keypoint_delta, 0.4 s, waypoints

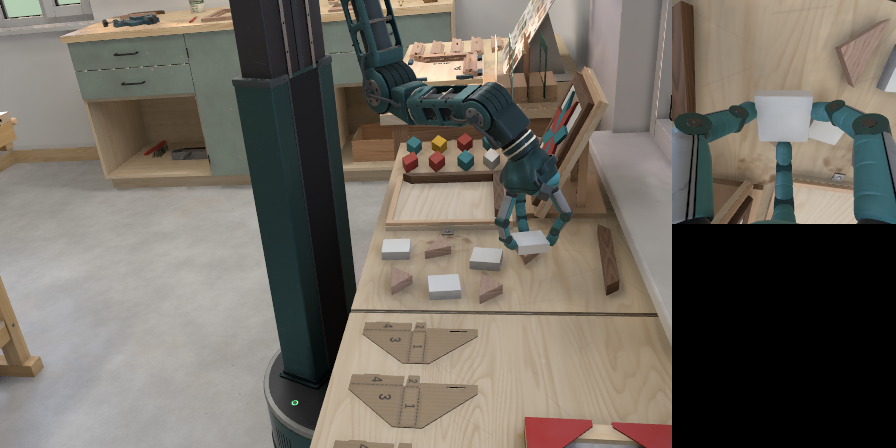R 281 567 1060, 0 100 -1, -88 0 48, 53, tips 0 -39 152, 33 19 152, -23 14 150. Base. Camera 635, -5 43 90, 99 11 0

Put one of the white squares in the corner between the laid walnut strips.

R490495614493500532505499468t500507499i491495498m500500500 B500500500
